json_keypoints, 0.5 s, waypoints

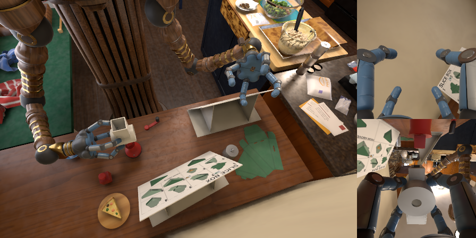R 456 -60 218, 0 100 -2, -73 1 68, 71, tips 0 -44 177, 44 0 177, 2 47 178, -47 -1 178. L 518 459 460, 84 -51 19, -53 -85 4, 125, tips 0 73 179, 72 0 179, 0 -72 179, -72 0 179. Base. Camera 796 88 927, -44 16 -88, 29 96 3
{"right": {"points": [455.6, -179.7, 219.9, 489.3, -60.4, 186.7, 422.3, -59.1, 248.7], "thumb": [0.0, -44.1, 177.2], "index": [44.1, -0.3, 177.3], "middle": [1.8, 46.9, 177.9], "ring": [-47.2, -1.4, 177.6]}, "left": {"points": [417.5, 520.4, 436.8, 479.4, 397.3, 462.3, 556.3, 520.0, 456.7], "thumb": [0.0, 72.6, 178.9], "index": [72.0, 0.0, 178.6], "middle": [0.0, -72.0, 178.6], "ring": [-72.0, 0.0, 178.6]}, "base": [0.0, 0.0, 0.000]}

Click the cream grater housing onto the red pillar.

{"right": {"points": [454.6, -185.8, 189.8, 482.9, -65.9, 163.1, 427.7, -65.7, 217.3], "thumb": [0.0, -25.7, 169.7], "index": [15.7, -5.2, 164.8], "middle": [-8.7, 13.4, 163.4], "ring": [-14.2, 10.5, 163.6]}, "left": {"points": [417.5, 521.2, 436.9, 479.6, 398.1, 462.4, 556.3, 520.8, 456.8], "index": [72.7, 0.0, 179.0], "middle": [0.0, -72.7, 179.0], "ring": [-72.7, 0.0, 179.0]}}
